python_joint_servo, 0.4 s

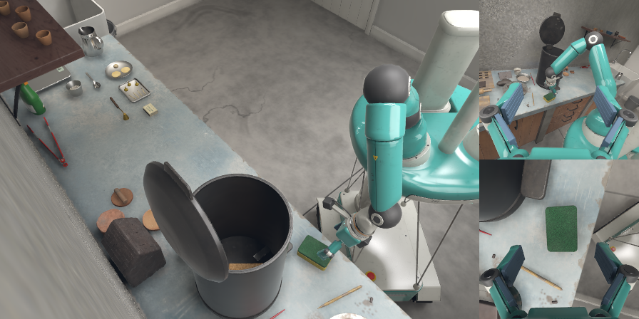R joints 19 27 124 -68 46 -14, 367 -408 107, -12 -37 -92, -81 57 -13, 96. L joints 9 -7 115 67 85 84, 357 102 547, 10 -99 -7, -96 -12 24, 96. Torso joints 593. Camera 837 -645 1094, -61 -1 -79, 0 100 -1
right.servo_j([0.327, 0.469, 2.161, -1.181, 0.807, -0.249])
right.gripper.move(0.096)
left.servo_j([0.149, -0.126, 2.011, 1.162, 1.476, 1.470])
left.gripper.move(0.096)
torso.move(0.593)

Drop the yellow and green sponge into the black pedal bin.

right.servo_j([0.349, 0.496, 2.162, -1.222, 0.786, -0.220])
left.servo_j([0.148, -0.126, 2.011, 1.162, 1.474, 1.470])
